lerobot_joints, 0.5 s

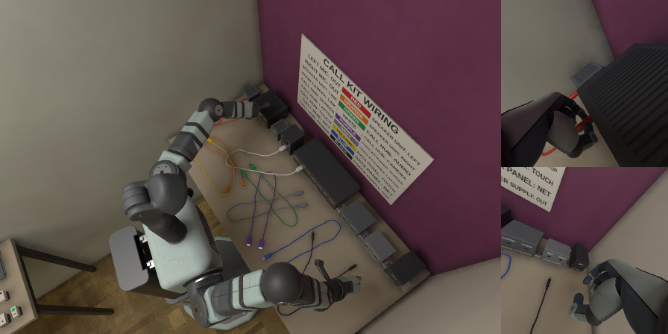R joints 144 7 -21 125 -17 20 5, 483 -297 208, 8 20 -98, 94 -34 1, 11, tips 14 23 90, 15 56 91, 6 37 62, -8 34 55. L joints 95 43 26 61 48 9 43, 500 583 37, 25 5 -97, 16 -99 -1, 1, tips 14 -29 90, 16 -47 91, 6 -38 52, -9 -37 47. Torso joints 812. Base. Camera 237 -323 1411, 9 41 -91, 91 -40 -9
{"right_j1.pos": 143.9, "right_j2.pos": 7.3, "right_j3.pos": -21.0, "right_j4.pos": 125.2, "right_j5.pos": -17.3, "right_j6.pos": 19.6, "right_j7.pos": 4.7, "right_grip.pos": 14, "right_thumb_x.pos": 14.3, "right_thumb_y.pos": 22.8, "right_thumb_z.pos": 90.1, "right_index_x.pos": 14.7, "right_index_y.pos": 55.8, "right_index_z.pos": 91.4, "right_middle_x.pos": 5.5, "right_middle_y.pos": 36.9, "right_middle_z.pos": 61.8, "right_ring_x.pos": -8.2, "right_ring_y.pos": 33.8, "right_ring_z.pos": 55.1, "left_j1.pos": 94.6, "left_j2.pos": 43.3, "left_j3.pos": 25.8, "left_j4.pos": 61.3, "left_j5.pos": 47.5, "left_j6.pos": 9.3, "left_j7.pos": 43.1, "left_grip.pos": 1, "left_thumb_x.pos": 14.5, "left_thumb_y.pos": -29.0, "left_thumb_z.pos": 89.7, "left_index_x.pos": 15.5, "left_index_y.pos": -46.9, "left_index_z.pos": 91.3, "left_middle_x.pos": 5.5, "left_middle_y.pos": -38.1, "left_middle_z.pos": 52.3, "left_ring_x.pos": -8.8, "left_ring_y.pos": -36.7, "left_ring_z.pos": 46.5, "t1.pos": 811.8, "forward.pos": 0.0, "left.pos": 0.0, "turn_left.pos": 0.0}

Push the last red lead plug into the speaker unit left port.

{"right_j1.pos": 143.5, "right_j2.pos": 7.3, "right_j3.pos": -20.9, "right_j4.pos": 124.7, "right_j5.pos": -17.2, "right_j6.pos": 19.3, "right_j7.pos": 5.0, "right_grip.pos": 13, "right_thumb_x.pos": 14.3, "right_thumb_y.pos": 23.0, "right_thumb_z.pos": 90.1, "right_index_x.pos": 14.7, "right_index_y.pos": 55.8, "right_index_z.pos": 91.5, "right_middle_x.pos": 5.5, "right_middle_y.pos": 37.0, "right_middle_z.pos": 61.9, "right_ring_x.pos": -8.3, "right_ring_y.pos": 33.8, "right_ring_z.pos": 55.2, "left_j1.pos": 92.6, "left_j2.pos": 40.5, "left_j3.pos": 26.6, "left_j4.pos": 56.2, "left_j5.pos": 47.4, "left_j6.pos": 6.3, "left_j7.pos": 42.5, "left_grip.pos": 0, "left_thumb_x.pos": 18.3, "left_thumb_y.pos": -45.4, "left_thumb_z.pos": 80.7, "left_index_x.pos": 19.1, "left_index_y.pos": -30.8, "left_index_z.pos": 80.8, "left_middle_x.pos": 5.5, "left_middle_y.pos": -38.2, "left_middle_z.pos": 52.2, "left_ring_x.pos": -8.8, "left_ring_y.pos": -36.0, "left_ring_z.pos": 47.2, "t1.pos": 811.8, "forward.pos": 0.0, "left.pos": 0.0, "turn_left.pos": 0.0}
